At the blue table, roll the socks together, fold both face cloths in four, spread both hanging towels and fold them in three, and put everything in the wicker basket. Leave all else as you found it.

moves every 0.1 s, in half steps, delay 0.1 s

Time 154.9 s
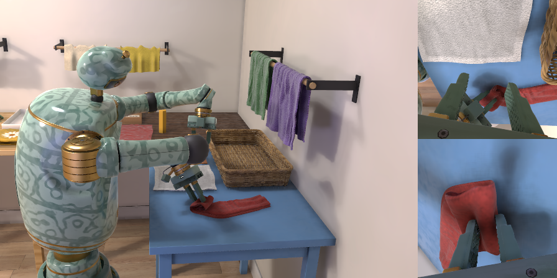C519 R499680573552581473428559537022e492609524 L496647625495594466599500484047e439614678

hold
R497500500500500500494
hold
hold
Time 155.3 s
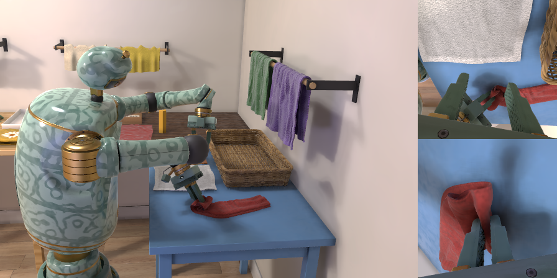C519 R499680573552581473428559537010e492609524 L496647624495594466599500484047e439614678

R500500500500500500497
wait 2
R497498500500500500497
hold
R499500499500500500497
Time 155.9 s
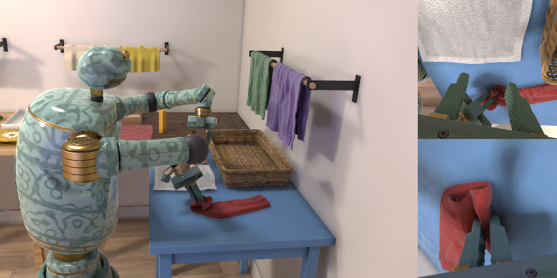C519 R499680573552581473428559537008e492609524 L496647624495594466599500484047e439614678

hold
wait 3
R493498498501498501500
R485498498503498503500
R475498496502498506500
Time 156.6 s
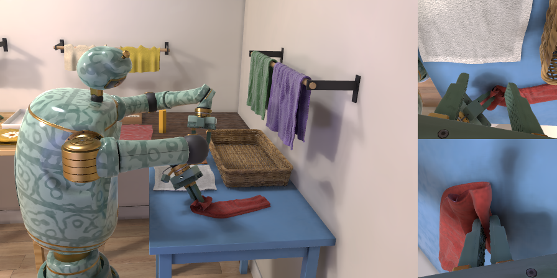C519 R498680573552581474427558536008e492609524 L496647625495594466599500484047e439614678

R466500492502498506500
R458498489502498506500
R454498487502498506500e502496496
R451496487502498506500
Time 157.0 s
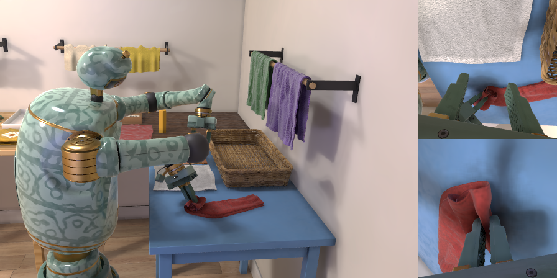C519 R491680571549584476425555536008e493607523 L496647625495594466599500484047e439613678

R451496487502498506500
R455496489501498507500
R462494491501498507500
R472494493504498507500
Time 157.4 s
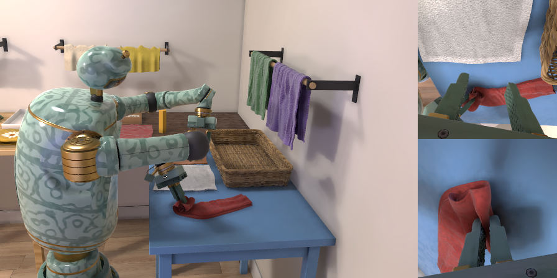C519 R482679569546586478422551536008e492605524 L496647625495594466599500484047e439613678

R480494496504498507500
R490492498506494513500
R497488500507492520500
R503484497510490523500e522526443
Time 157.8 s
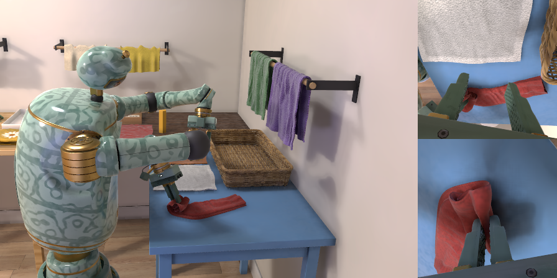C519 R478678568540590483417543535008e495606518 L496647625495594466599500484047e439613678

R506480498510490523500e521526442
R509482498510490523500
R511484498508490525500
R513486497508490527500
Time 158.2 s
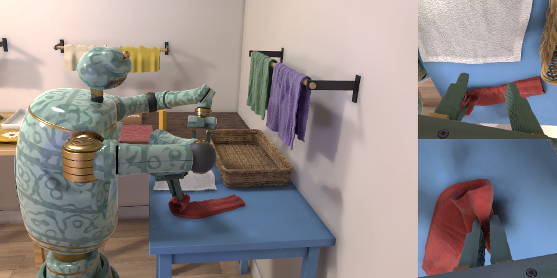C519 R480674568524597492408526531008e498611507 L496647624495594466599500484047e439614678

R516486497508488530500
R520488496508488530500
R523490496508488530500
R521490497508486530500
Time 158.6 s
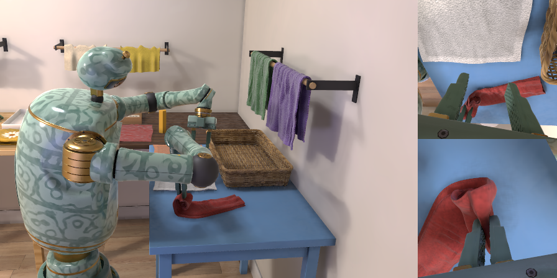C519 R483672567503600498403503524008e499617497 L496647624495594466599500484047e439614678

R519490497508486530500
R511492498508486530500
R507494499507488529500
R503496500503492519500
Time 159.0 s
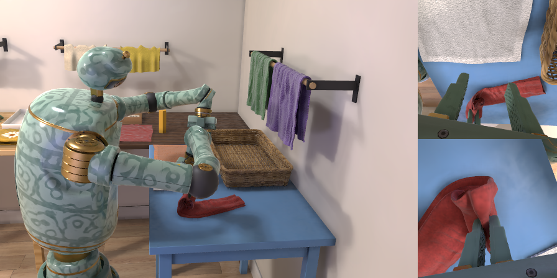C519 R487670567483599502403483515008e499620493 L496647624495594466599500484047e439614678

R500498500501498507500
hold
hold
R501500499501492507500
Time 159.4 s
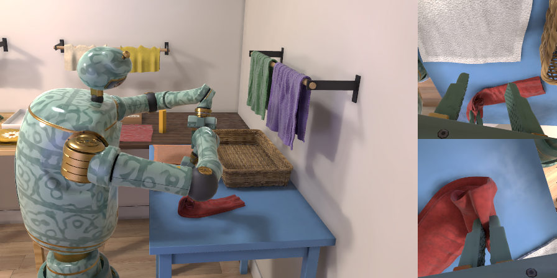C519 R487670567475597503404474512008e499622493 L496647625495594466599500484047e439614678

R506500498502484517500
R512500495500480521500
R519500494500480521500
R524500494500482521500
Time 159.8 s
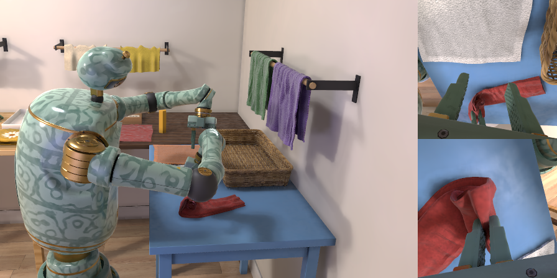C519 R489670566463593500407463501007e499623495 L496647624495594466599500484047e439614678

R527502497500482521500
R526502499500482521500
R524504500499482520500
R523506501499484514500
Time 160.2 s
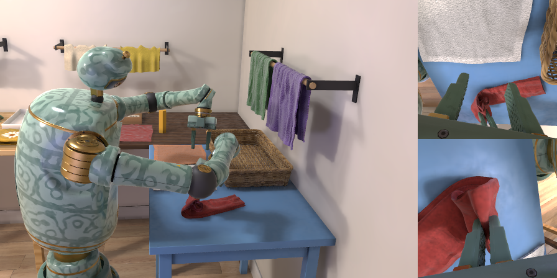C519 R494670565451587495414450491007e498623499 L496647624495594466599500484047e439614678

R520510504498486507500
R520514504498488504500
R521516506498488504500
R520518504500488506500
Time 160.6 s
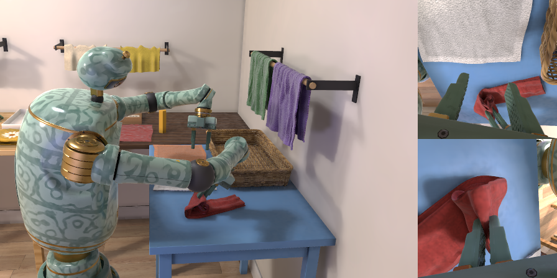C519 R499673566444582487420443482007e496622510 L496647624495594466599500484047e439614678

R517516504498488504500
R513512502498488504500
R507506502500488503500
R503502500
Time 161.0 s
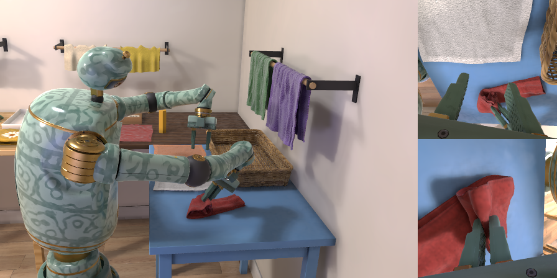C519 R503676567443580482424440477007e493623517 L496647624495594466599500484047e439614678

R501500499500498500500
hold
hold
R497498500500500500505
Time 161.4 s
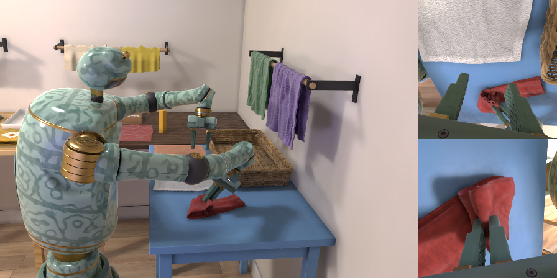C519 R503676567442579480425439474007e492622520 L496647624495594466599500484047e439614678

R497498500500500497510
R496496498
R495494497502500496508
R495492497
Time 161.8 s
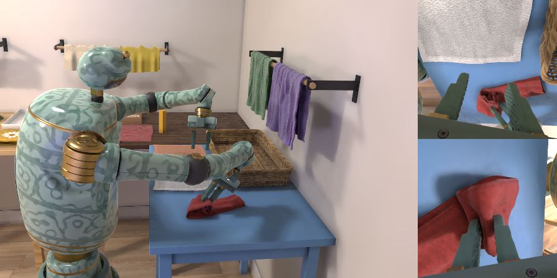C519 R503676567444580480424440474025e493622517 L496647624495594466599500484047e439614678

R496492498502500496503
R501488501502500493500
R507482502505500490500
R510476502504500489500
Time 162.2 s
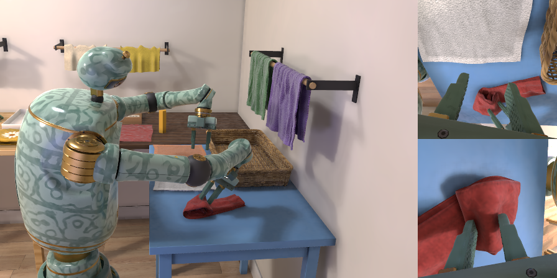C519 R502674567446582481422443473028e494622515 L496647625495594466599500484047e439614678

R511474504504500489503
R511474504504500489500
R508478503505500488506
R503482503507500481500e506502473
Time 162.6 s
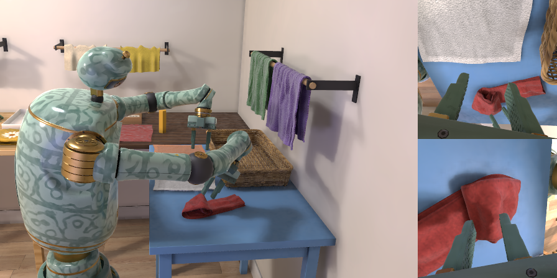C519 R505669567454587484417451472037e496618512 L496647625495594466599500484047e439614678

R497486500507502475506
R489488496509502474500
R483488493509502474505
R481490493509502474500
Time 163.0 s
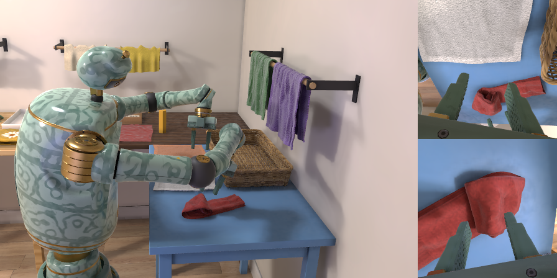C519 R504666567470595490410469470048e498619503 L496647624495594466599500484047e439614678

R476490491509502474505
R474490491509500474500
R475490493507500475506
R478492493507502475500
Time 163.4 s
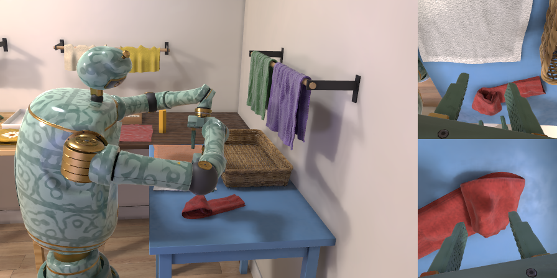C519 R499664566490599497405489469059e499620495 L496647624495594466599500484047e439614678

R482494495509502474506
R488496495507502472500
R493496498507502475500e499506493
R497496500505500485500
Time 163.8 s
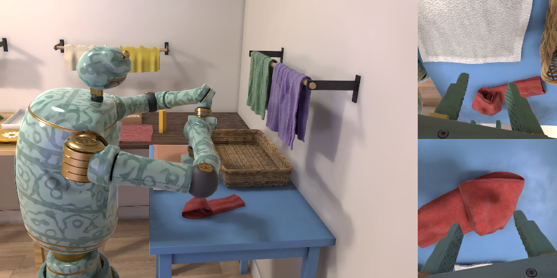C519 R496663565510599503405510471065e499620492 L496647624495594466599500484047e439614678

hold
hold
hold
hold
R496502498499510490500
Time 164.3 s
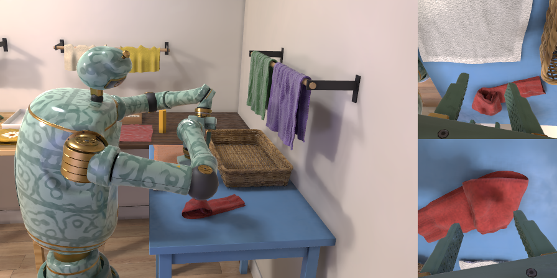C519 R496663565514599505405515471065e499620492 L496647624495594466599500484047e439614678

R495504497501518480497
R486506496503520476500
R479510494501520477500
R475514493501520477500
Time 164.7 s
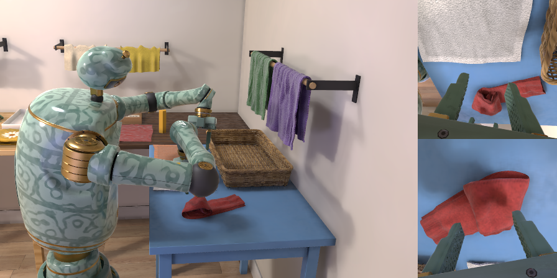C519 R494664564528596504406528482062e500617494 L496647624495594466599500484047e439614678

R472516493501520477500
R474518491501520477500
R476520491502522475497e497480542
R483520493503522476500
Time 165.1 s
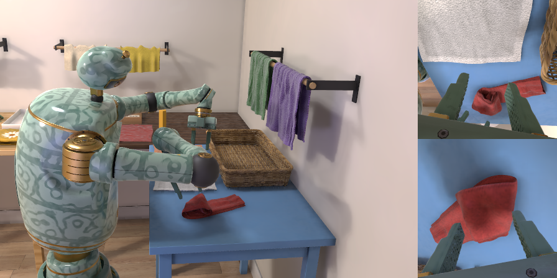C519 R489668563544590500410544497061e499612501 L496647624495594466599500484047e439614678

R490518495501520477500
R495522497500512484500
R499524499501504492500
R501528499500500497500
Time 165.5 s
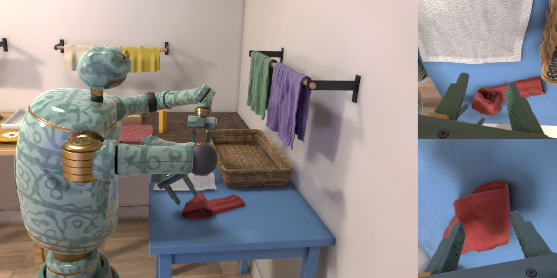C519 R487672562556583495418556507059e498611508 L496647625495594466599500484047e439614678

R501528499499500496497
R501524499499500496500
R503518500499500496495
R504512499
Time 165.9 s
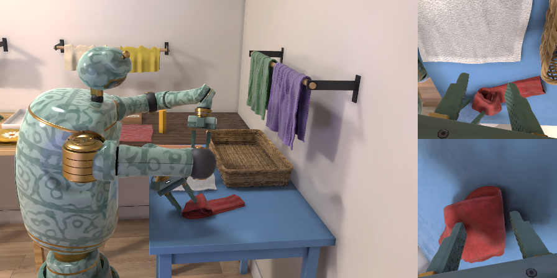C519 R488678562558581495419559507052e498614509 L496647625495594466599500484047e439614678

R506506498501500499495
R507504499
R506502500500500500492
hold
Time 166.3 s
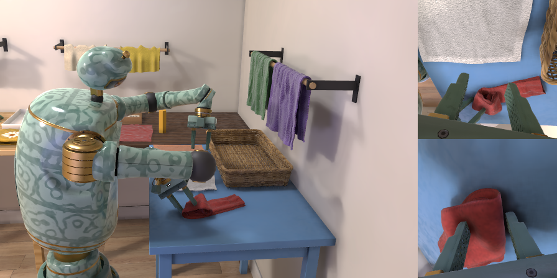C519 R489679562559580495420559507047e498615508 L496647624495594466599500484047e439614678

R499500499500500500490
R497502500500500500490
R497502500500500500493
R497502500
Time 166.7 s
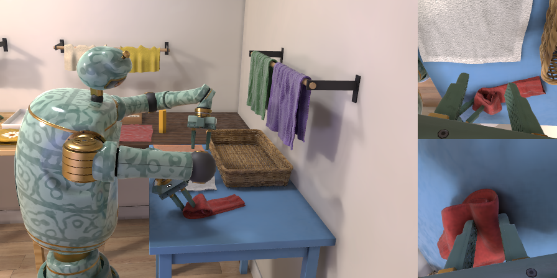C519 R490680562559581495420559507029e498616508 L496647624495594466599500484047e439614678

hold
hold
R500500500500500500491
hold
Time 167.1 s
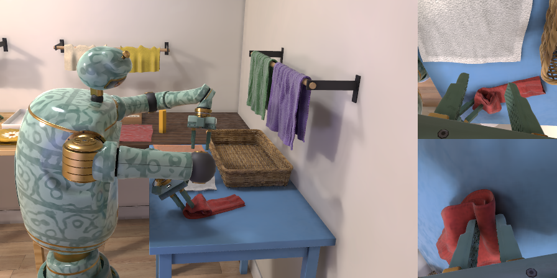C519 R489680562559580495420559507022e498616508 L496647624495594466599500484047e439614678

R497500500
hold
hold
hold
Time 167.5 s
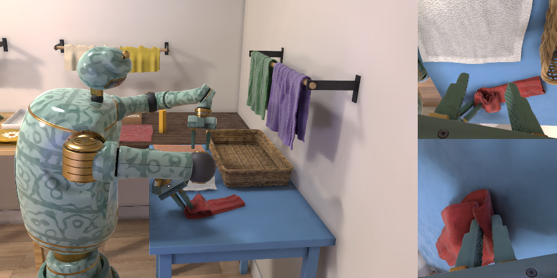C519 R489680562559581495420559507013e497616508 L496647624495594466599500484047e439614678

R500500500500500500495
hold
hold
hold
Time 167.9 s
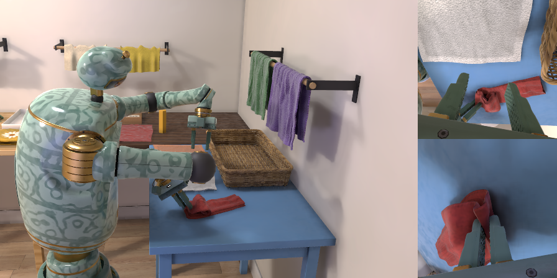C519 R489680562559581494420559507008e497616508 L496647624495594466599500484047e439614678

R499498499500500500497
Re500508497
hold
hold
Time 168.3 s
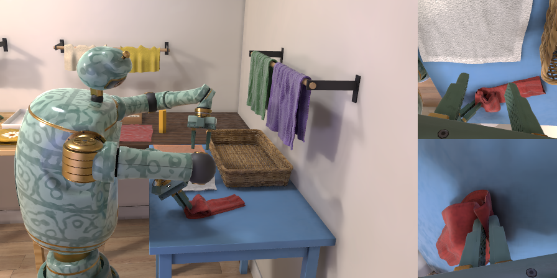C519 R489680562559581494420559507007e497617508 L496647624495594466599500484047e439614678

hold
hold
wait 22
R493500498501498507500
R488500495502498517500
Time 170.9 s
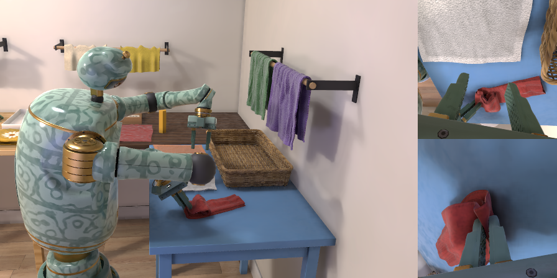C519 R489680562558582495419558507007e498618507 L496647625495594466599500484047e439614678

R479500492503498521500
R475496487502498520500
R471494485502498520500
R468494485502498520500
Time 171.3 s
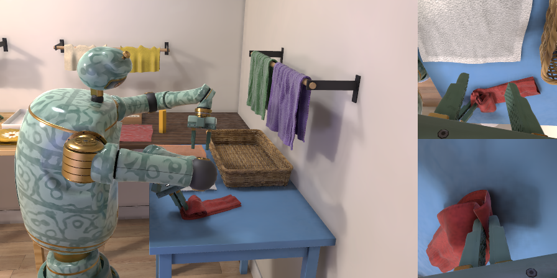C519 R484680559545589497411545506007e499619501 L496647625495594466599500484047e439614678

R468494483501498523500
R470492484501498523500
R477490489502498520500
R484490491502498520500
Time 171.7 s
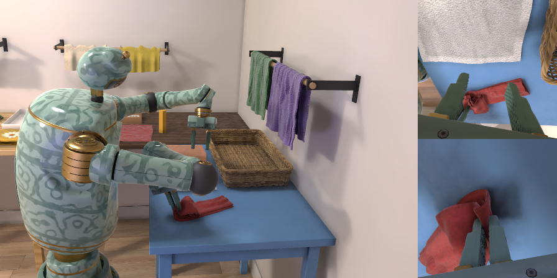C519 R478678556531595498405531505007e499619496 L496647624495594466599500484047e439614678

R493486495500496521500
R504482499500492521500
R512478505502490520500e497510473
R519476507500490518500e499508477
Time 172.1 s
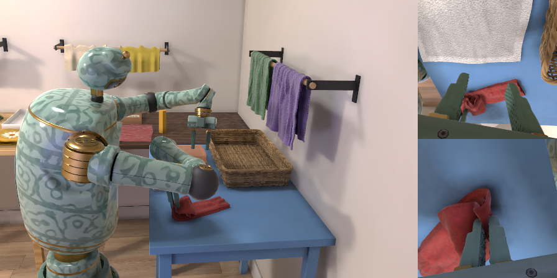C519 R478676556518598499402518501006e499620492 L496647624495594466599500484047e439614678

R522478507500492518500
R525480507500492518500
R528482510499490523500
R530486513498488528500
